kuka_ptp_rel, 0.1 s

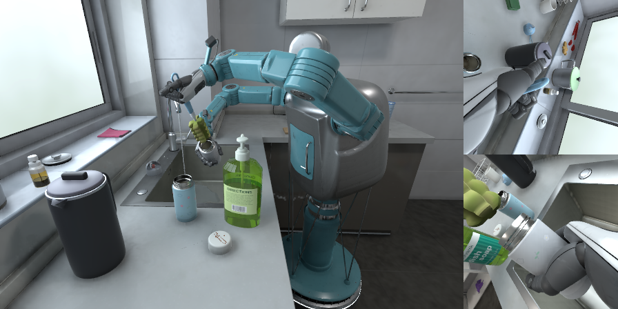R joints 104 38 -107 94 -35 33 -140, 509 -1 330, -54 80 -26, 77 35 -54, 34, tips 15 24 123, 20 86 128, 3 60 125. L joints 135 26 -101 96 51 -80 -138, 687 130 621, 97 -22 12, -23 -60 77, 0, tips 65 -96 79, 22 -45 61, 4 -45 56. Torso joints 201. Base. Camera 624 828 695, -19 -90 -39, -98 22 -1

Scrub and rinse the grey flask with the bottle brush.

R: GRIP(19.1)
L: SET_index({index_x -0.5, index_y 1.0, index_z 1.5})
L: SET_middle({middle_x 0.0, middle_y 1.0, middle_z 1.0})
